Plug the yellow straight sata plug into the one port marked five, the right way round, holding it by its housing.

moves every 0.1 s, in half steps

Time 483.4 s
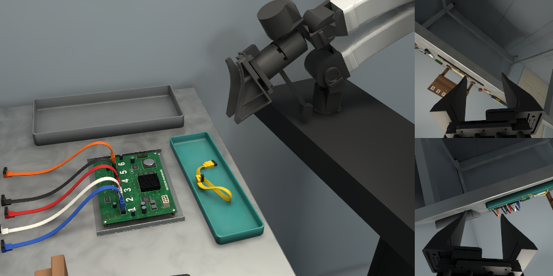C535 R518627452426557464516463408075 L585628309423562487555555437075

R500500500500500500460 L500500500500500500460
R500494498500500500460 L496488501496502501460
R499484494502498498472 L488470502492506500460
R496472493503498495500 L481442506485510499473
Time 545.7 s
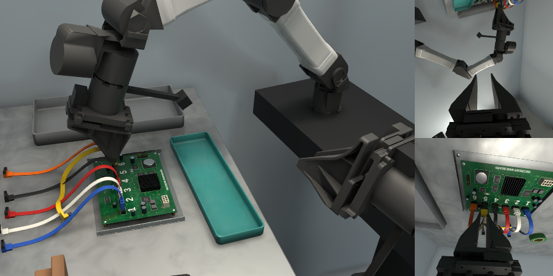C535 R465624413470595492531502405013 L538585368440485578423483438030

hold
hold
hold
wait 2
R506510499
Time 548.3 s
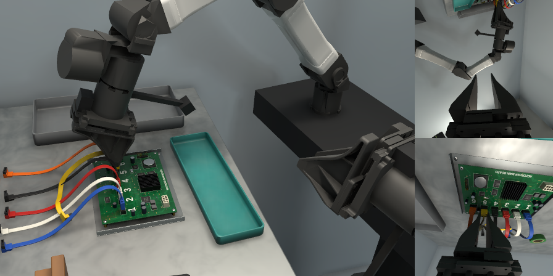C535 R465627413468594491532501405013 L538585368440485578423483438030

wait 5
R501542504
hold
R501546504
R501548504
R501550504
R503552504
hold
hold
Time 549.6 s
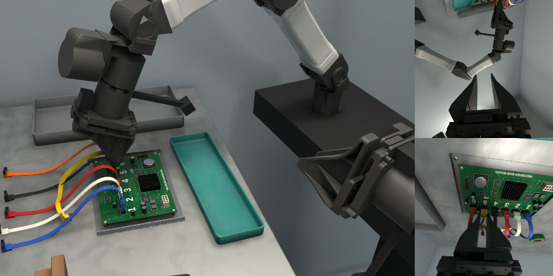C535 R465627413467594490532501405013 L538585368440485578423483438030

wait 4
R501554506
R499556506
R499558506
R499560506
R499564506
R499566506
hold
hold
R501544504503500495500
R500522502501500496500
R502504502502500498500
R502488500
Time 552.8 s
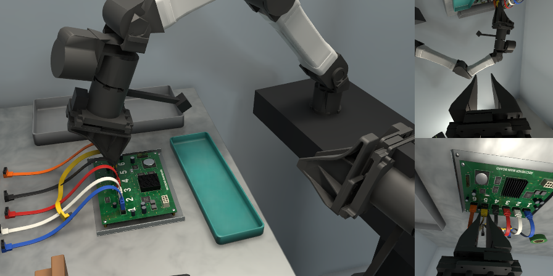C535 R464626413469595491532501405013 L538585368440485578423483438030

R498510502
R496514503
R498516502
R498520502
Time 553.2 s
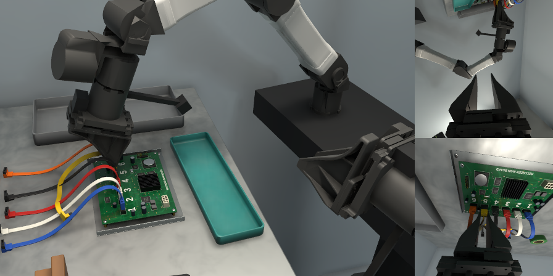C535 R464626413469595491532501405013 L538585368440485578423483438030

R497524505
R498526502
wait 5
R498542502504502497500
R500558502505502495500
R499574504505502493500
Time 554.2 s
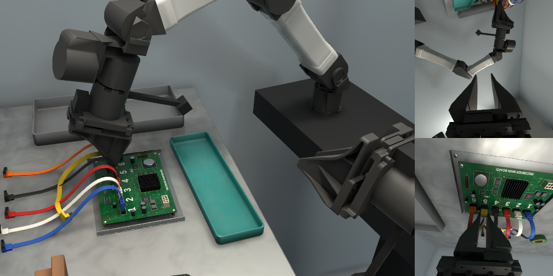C535 R464627413469595491532501405013 L538585368440485578423483438030

R499588506506502491500
R503598504508500488500
R503608504509500486500
R505618503
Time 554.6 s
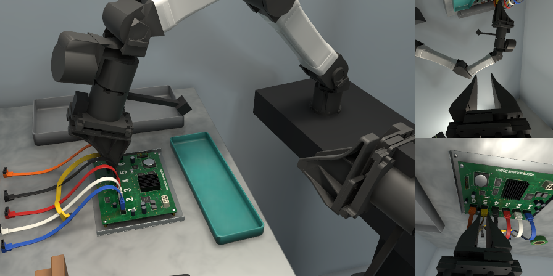C535 R464628413470595492532502405013 L538585368440485578423483438030

R505626503
R504622507
hold
hold
R505592503506502491500
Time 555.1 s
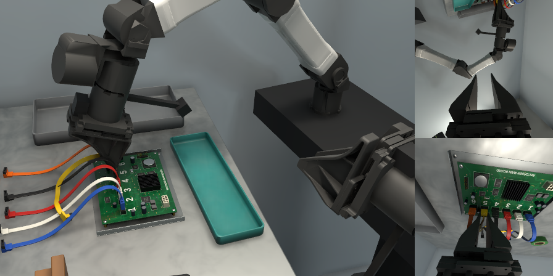C535 R464628413470595491532502405013 L538585368440485578423483438030

R505564503505502493500
R501534504501502496500
R500508502500500498500
R502498500500500500500
R498490502
R498486502
R500484498
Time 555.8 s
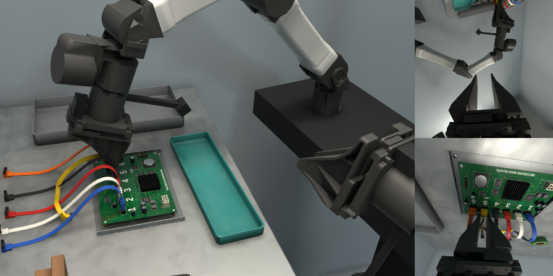C535 R464628413470595491532502405013 L538585368440485578423483438030

R498490502
R498496502
R500498500
hold
R500498500
hold
R500500500500500500500
R500500500
hold
hold
R500500500
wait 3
R500500500500500500510
R500500500500500500508
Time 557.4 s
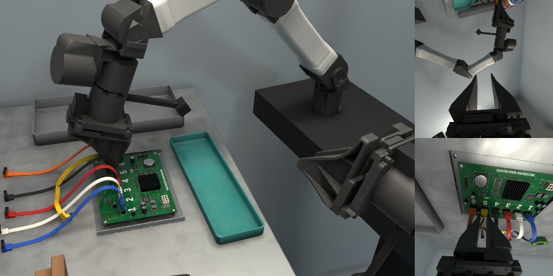C535 R464628413470595492532502405021 L538585368440485578423483438030

R498500502
R501488504
R509470502
R517446505
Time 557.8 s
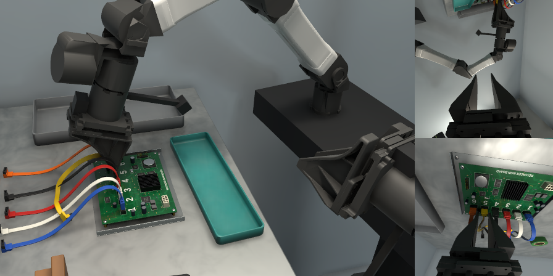C535 R465626413471595492532502405021 L538585368440485578423483438030

R524424509
R535414509
R543416509
R540430508
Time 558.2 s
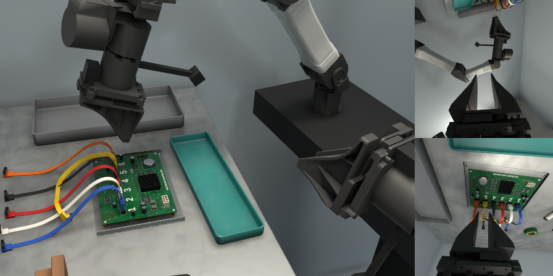C535 R471612415470595492532502405021 L538585368440485578423483438030

R532450508
R520472506
hold
R502492502
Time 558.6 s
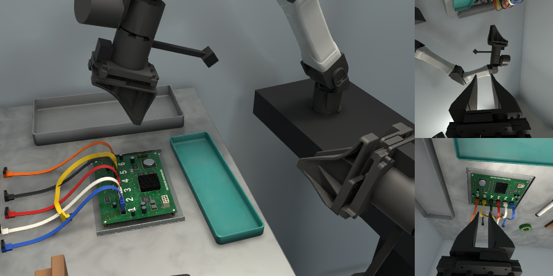C535 R476606416471595492532501405021 L538585368440485578423483438030

hold
hold
hold
hold
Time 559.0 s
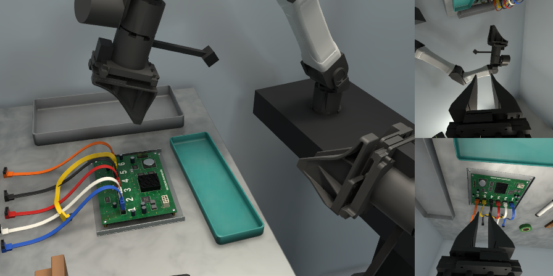C535 R476606416471595492532501405021 L538585368440485578423483438030

R500494500
hold
R502494498
hold
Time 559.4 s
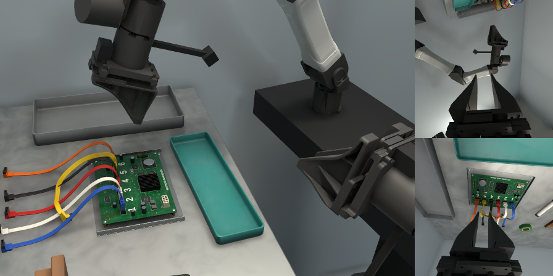C535 R476606416471595492532501405021 L538585368440485578423483438030

done
